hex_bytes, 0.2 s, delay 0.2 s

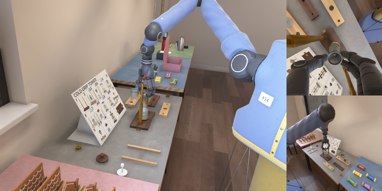R 42 561 1301, 1 100 0, 62 0 -78, 37, tips 0 -30 176, 15 28 178, -15 30 178. Base. Camera 744, 2 40 91, 100 -6 0

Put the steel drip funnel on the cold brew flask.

8037FE877800800800DB0800800800800800800800800800800800800
